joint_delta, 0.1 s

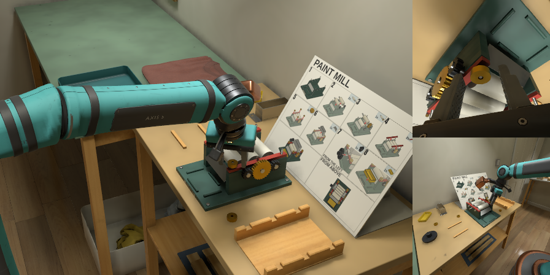R joints -19 -7 109 14 64 -50, 582 236 112, 15 29 -95, -91 42 -1, 45. Camera 280 -737 844, 20 81 -55, 97 -23 1

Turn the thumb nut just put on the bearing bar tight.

R491544447466629147500
